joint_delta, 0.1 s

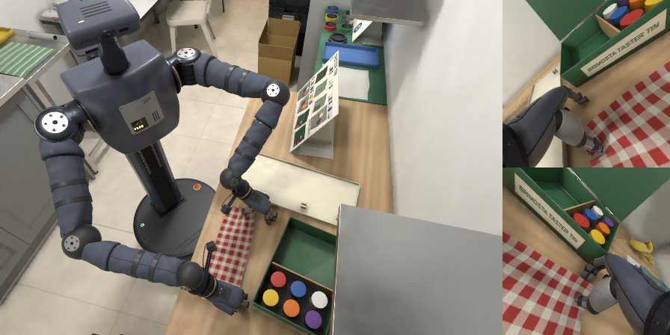R joints 60 25 -69 65 58 -48 7, 682 -114 19, 0 0 -100, 86 51 0, 36, tips 15 21 124, 24 72 125, 6 72 125, -10 41 64, -21 40 57. L joints 91 25 -126 104 46 -75 128, 530 141 18, 0 0 -100, -86 -51 0, 85, tips 15 6 125, 24 -92 128, 6 -97 126, -10 -41 62, -21 -39 58. Torso joints 696. Base. Camera 874 -206 1002, -44 40 -81, 67 74 0

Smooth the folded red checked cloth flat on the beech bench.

R502495500493500501498499t500500500i500500500m500500500r500500501l500500502 L500501501495500503495507t500501500i500489497m500497499r500500502l500500501 B500500500
